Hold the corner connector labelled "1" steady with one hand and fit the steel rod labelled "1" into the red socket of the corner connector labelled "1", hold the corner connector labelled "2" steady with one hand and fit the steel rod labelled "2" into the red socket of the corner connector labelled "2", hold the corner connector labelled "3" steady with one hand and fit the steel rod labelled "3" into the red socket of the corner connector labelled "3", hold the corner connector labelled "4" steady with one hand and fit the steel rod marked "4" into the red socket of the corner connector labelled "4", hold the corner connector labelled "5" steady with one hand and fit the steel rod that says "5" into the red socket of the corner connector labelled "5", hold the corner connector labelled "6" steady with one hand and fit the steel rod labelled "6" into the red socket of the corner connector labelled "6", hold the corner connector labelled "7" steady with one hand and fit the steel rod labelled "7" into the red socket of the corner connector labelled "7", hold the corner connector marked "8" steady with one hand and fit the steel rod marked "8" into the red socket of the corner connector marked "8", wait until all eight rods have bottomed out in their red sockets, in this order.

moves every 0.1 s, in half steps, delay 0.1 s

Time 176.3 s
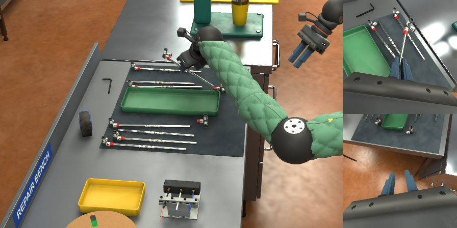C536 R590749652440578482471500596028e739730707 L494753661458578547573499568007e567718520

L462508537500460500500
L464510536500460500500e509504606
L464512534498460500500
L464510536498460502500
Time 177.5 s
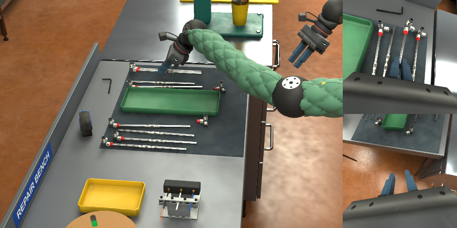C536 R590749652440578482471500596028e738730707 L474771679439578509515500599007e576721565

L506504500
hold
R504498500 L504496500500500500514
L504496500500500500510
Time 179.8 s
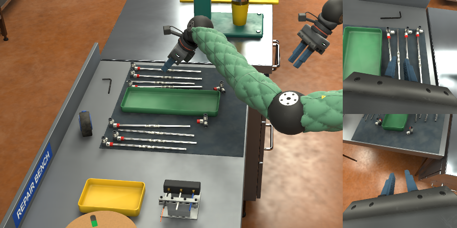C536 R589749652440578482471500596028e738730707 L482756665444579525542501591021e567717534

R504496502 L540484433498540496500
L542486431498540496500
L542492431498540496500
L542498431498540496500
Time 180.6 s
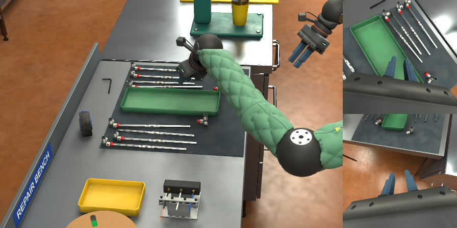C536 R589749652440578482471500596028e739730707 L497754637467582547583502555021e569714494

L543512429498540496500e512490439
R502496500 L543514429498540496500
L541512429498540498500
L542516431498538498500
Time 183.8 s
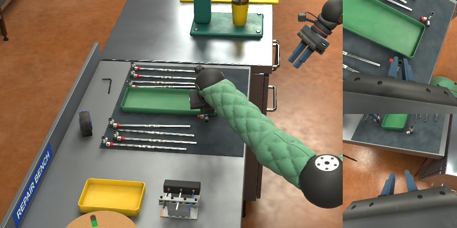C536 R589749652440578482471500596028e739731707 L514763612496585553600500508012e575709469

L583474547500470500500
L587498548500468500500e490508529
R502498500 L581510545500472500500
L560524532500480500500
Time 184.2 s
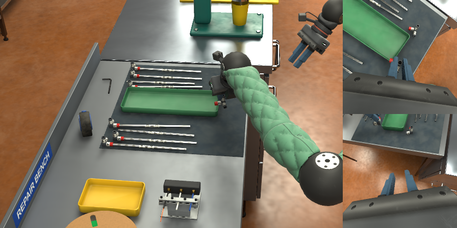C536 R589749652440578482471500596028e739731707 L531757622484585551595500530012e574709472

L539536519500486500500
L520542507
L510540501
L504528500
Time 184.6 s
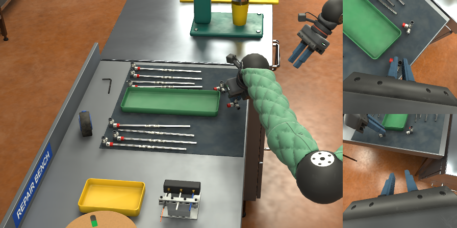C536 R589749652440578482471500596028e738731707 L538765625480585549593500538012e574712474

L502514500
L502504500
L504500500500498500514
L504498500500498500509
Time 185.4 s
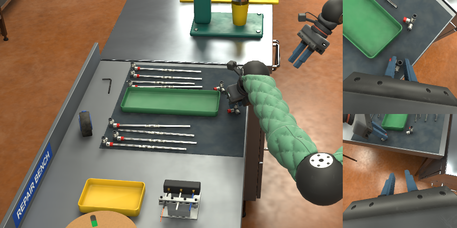C536 R589749652440578482471500596028e739731707 L538769625480585549592500538021e574712474

hold
hold
R487498491 L498478498500498502500
R467498480 L488460495500496502503
R439500464 L465444488500488502500
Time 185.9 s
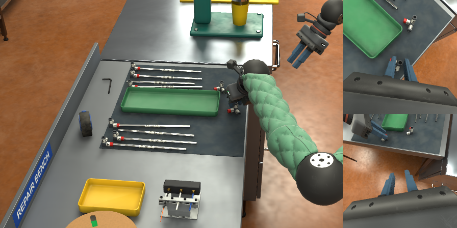C536 R587749651440578482471500596028e738731707 L537767625479584549592500539021e574712474

R419504453 L443442480502478500500
R408508448 L422450471502468502500
R406510446502502500500 L408460466502462502500
R406512448 L404472466500462502500
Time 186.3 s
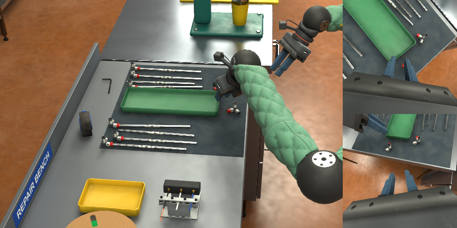C536 R568751641440578482471500596028e718729694 L521756620469584545582500557024e574709473

R408516448500500500500 L404478466500462504500e492502525
R409518450 L404486466502460504500e492500525
R411520450 L405492464502460504500e490506531
R408522448 L403502462500460504500
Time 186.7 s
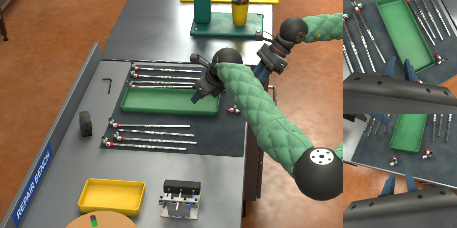C536 R548756630441579482471500596028e701728679 L501754613456583535563500577024e573709475

R415524452 L403508462500462504500
R433518460 L401514462502460504500
R456512473 L403518462502460504500
R481504489 L407520464500460504500
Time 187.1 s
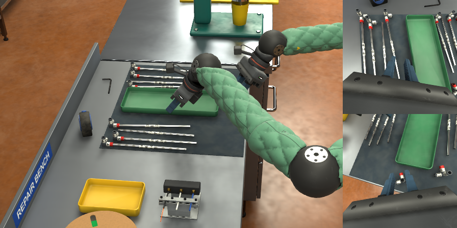C536 R534761622441579482471500596028e690727667 L482757606448582524543500590024e572710479

R496498496 L414520466500464504500
L432518474500472504500
L453512479500480504500
L477504487500488502500
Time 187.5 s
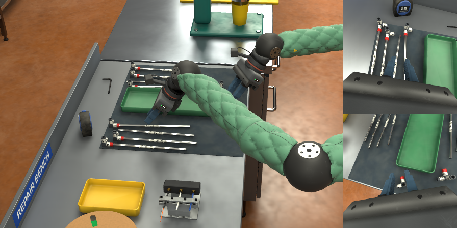C536 R532761622441578482471500596028e688727664 L465762599442581511520500598024e570714488

R504494498 L494498494
hold
hold
L504496500
hold
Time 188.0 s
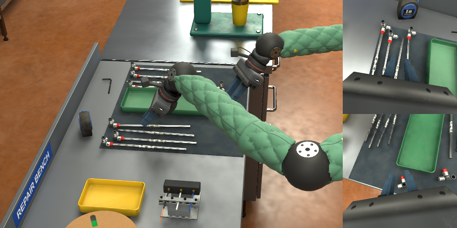C536 R532761621440578482471500596028e688727664 L463762598442581510518500598024e570715489

R502500500 L502500500
R504510500500492500500 L502514502
R504526502500484500500 L504532502
R504542502500482500500 L504546502
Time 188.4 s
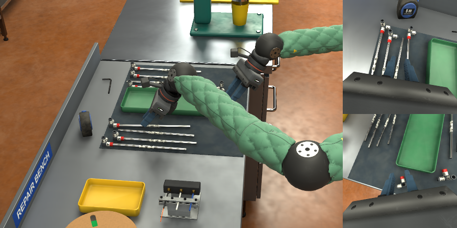C536 R532763622441578480468500595028e688728663 L463765599442581510518500598024e570716489

R504550500500488500500 L502546502
R504538500500494502500 L502528502
R504520500 L504510500
hold
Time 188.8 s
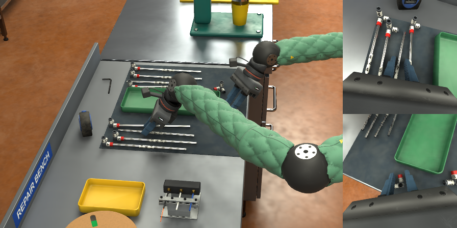C536 R532772622443578475461500592028e689733662 L463773599442581510518500598024e570718490

L504498498
R504496500500500500473
hold
hold
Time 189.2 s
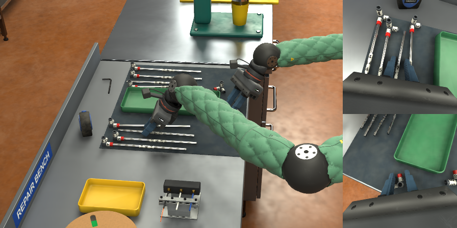C536 R532773622442578475461500592027e689733662 L463773599442581510518500598024e570718490

hold
L504498498500500500476
hold
hold
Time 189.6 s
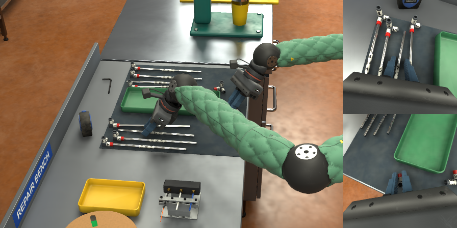C536 R532773622443578475461500592013e689733662 L463773599442580511518500598009e570718490

hold
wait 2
R504494500
R504478500
R504458502500498500500 L502496500
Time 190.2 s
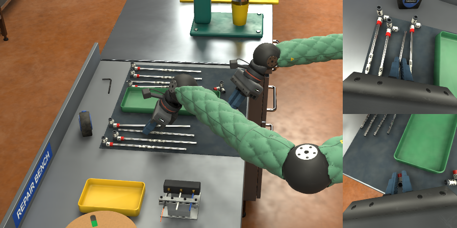C536 R532772622442578475461500592013e689732662 L463773599442580511518500598007e570718490

R509436507500490500500 L502480500e497498518
R513426515500480500500 L506458500500504500500
R520432525500472500500 L514432503500510500500
R524450530500466500500 L528424506500518500500
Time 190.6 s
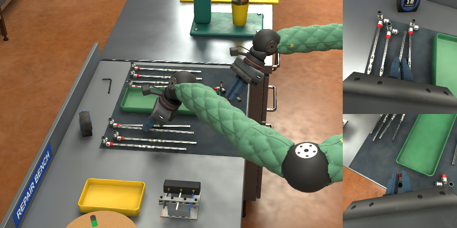C536 R533760624445578470452500588013e689728664 L464769599442581512520500598007e570716489

R524464536500462500500 L539436509500528500500
R524474534500460500500 L545456511502536500500
R524482532500462500500 L549474513502540500500
R524488534500462500500 L549480511500540500500
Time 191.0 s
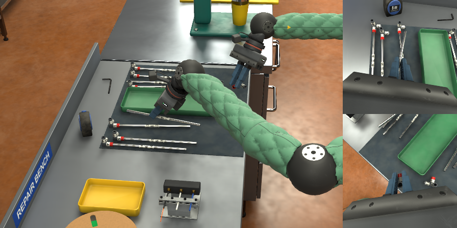C536 R539754632457578455428500570013e689724666 L473758602446580525543500590007e571711480

R526490534500462500500 L551482511500540500500
R526494534500462500500 L551482511500540500500
R524494530500468500500 L551482511500540500500
R520494525500474500500 L553482511502540498500
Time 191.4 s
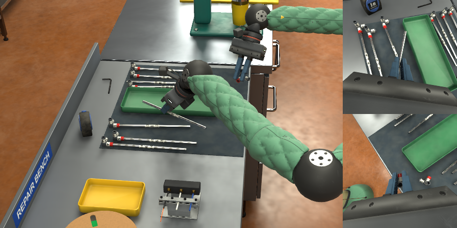C536 R542753639468578446414500551013e688722665 L481755604454580538564501577007e573709475

R513496511500486500500 L553484511502540498500
R508496503500494500500 L553484511500540500500
L553488511500540500500
L555488510500540500500
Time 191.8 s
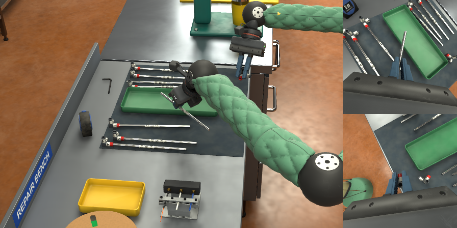C536 R544753641474578443409500542013e686720663 L492753606467580549583500556007e575708470

L555490508500540500500
L553490509500540500500
L555492508500540498500
L555494508500540498500
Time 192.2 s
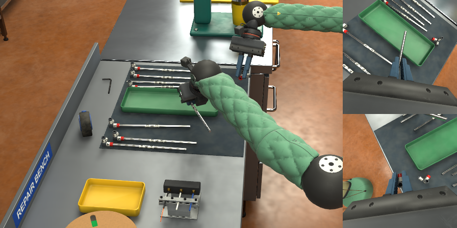C536 R544753641474578443409500542013e686720663 L503752608484581557596500527007e576707466

L555496508500540500500
L555496506500540500500e495508514
L553496507500538500500e495506514
L553496507500540500500
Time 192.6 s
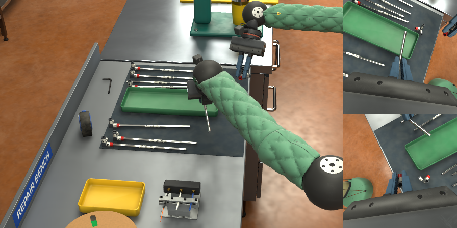C536 R544753641474578443409500542013e686720663 L513752610498581559600500502007e576707466

L555500506500540498500
L555498506500540498500
L555500508500538500500
L553500515500536500500
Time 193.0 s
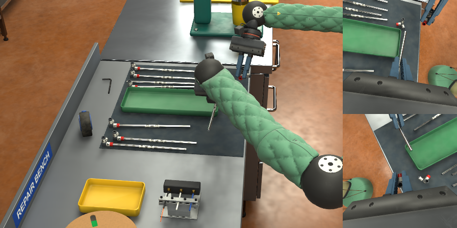C536 R544753641474578443409500542013e686720663 L525753611517580557596500471007e575708468

L548498523500526500500
L542496531500518500500
L528496530
L518496523500504500500
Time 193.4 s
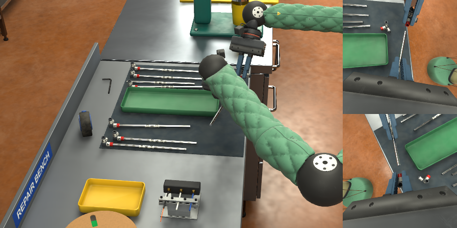C536 R544753641474578443409500542013e686720663 L533753617525580554591500458007e574710472

L509494511
hold
hold
hold
hold
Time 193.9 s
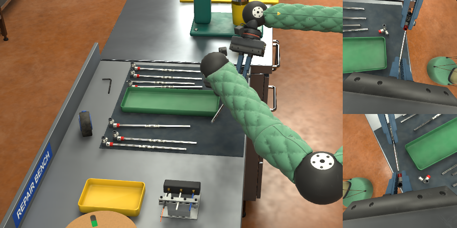C536 R544753641473578443409500542013e686720663 L533753618526580554590500457007e573711474

hold
hold
L502496502
hold
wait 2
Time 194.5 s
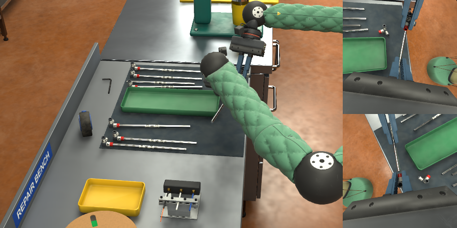C536 R544753641474578443409500542013e686720663 L533753619526580554590500457007e573711474

L504496502
L504496506
L507496510
L507496510
L507496510
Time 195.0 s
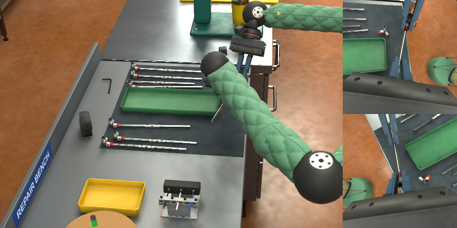C536 R544753641473578443409500542013e686720663 L534753620526580554590500457007e573711475

L507494508
L507494508
L507496510
L509496509
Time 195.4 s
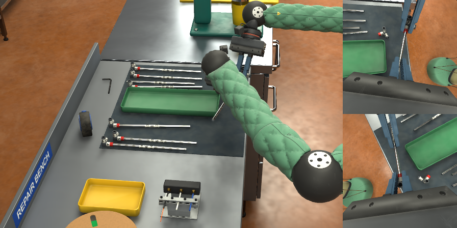C536 R544753642473578444409500543013e686720663 L534753622526580554590500457007e573712477

L509498511500498500500
L509498511
L511498513
L511496515
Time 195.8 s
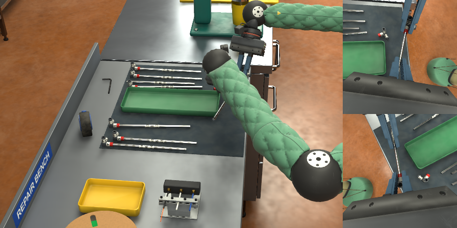C536 R544753642474579444410500543013e686720664 L535754623525581553591499458007e572712477

L511496515
L511494515
R506496498500500500500 L504496496502500500500
hold
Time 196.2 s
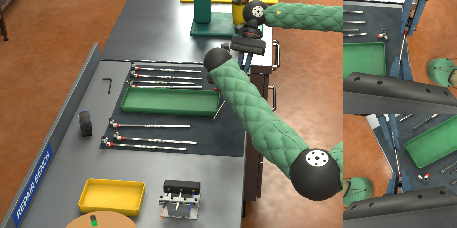C536 R545753643474579444410500543013e687719664 L536754625525581553591500458007e572712479

hold
hold
hold
hold
L502494500500500500514
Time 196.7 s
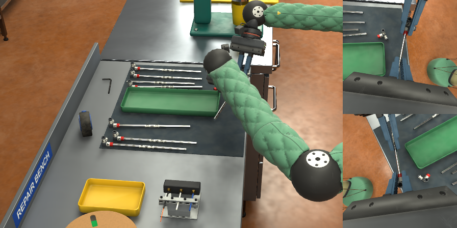C536 R545753642474579444409500542013e686719664 L536754624525580554591500458007e572712478

L504496502500500500513
L502502500
L502510496
L502508494
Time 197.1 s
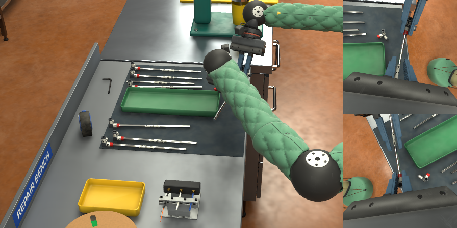C536 R545753643474579445410500543013e687719664 L535755624525580554591500458020e572713478

L502504496
R504494498498500502500
hold
L504496502500500500480
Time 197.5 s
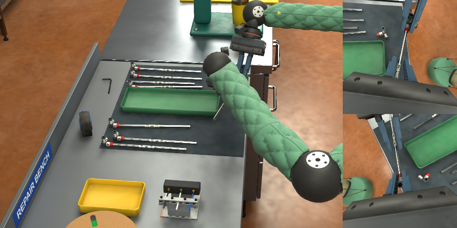C536 R545753643474579444410500543013e687720664 L535756624525580554591500458020e572713478

hold
hold
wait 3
L504496502
L509494511
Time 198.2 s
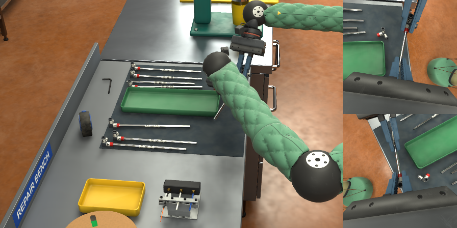C536 R545753643474579444409500543013e687720664 L535756624526580554591499458007e572713478

L514494523
L518494531
L520494533
L520494531502500500500
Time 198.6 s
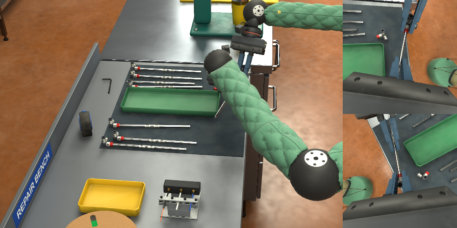C536 R545753645474580445410500543013e687719665 L536756627525581553591499458007e572714481

L520494529
R499496478
hold
hold
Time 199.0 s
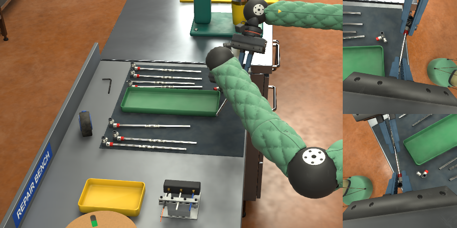C536 R546753646474580446410500543013e687719665 L537756629525582552591500458007e571714482

L508496505
L502496494
L497496482
L495494480
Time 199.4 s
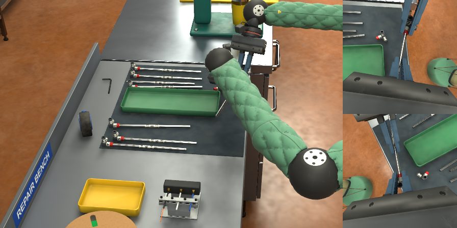C536 R545753643474579445410500543013e687719664 L536756626525581553591499458007e572714480

L497494486
hold
hold
hold
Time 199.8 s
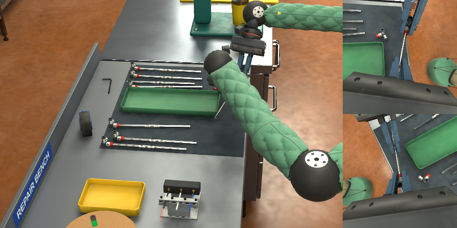C536 R544753642473579444410500543013e687720664 L536756625525581553591499458007e572713479

L502494498
R506496504500500500518 L502494500
L502494502
R506496502
hold
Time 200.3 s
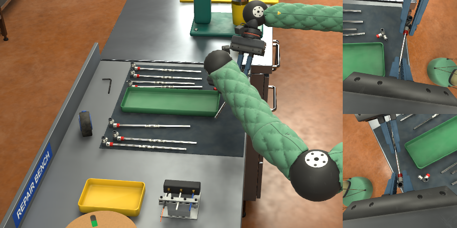C536 R545753643474579444409500543031e687720664 L536756625525581554591500458007e572714479

hold
L504494498
R504492500
R506478504500502500500
R505462510500504500490 L502496498
R499454518500512500500 L493494486500496500500
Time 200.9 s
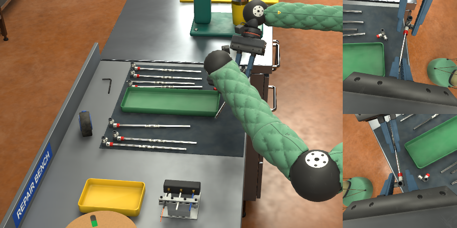C536 R545751643473579444410500543031e687718665 L536756625525581554591500458007e572714479

R491460521500522502500 L482494471500492500500
R481480519500530502500 L467492460500482500500
R473504516498536502500 L459490461500472500500
R469520514498540502500 L456488469500464502500
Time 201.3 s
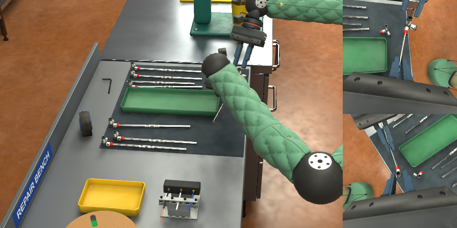C536 R541746647464578449418500557021e688717667 L531755619521580556594499466007e574711472

R469526516498540502500 L457490479498462502500
R469524514500540502500 L459490485498460500500
R469524514500540502500 L459488485500460500500
R471524512500540502500 L461488485500460500500
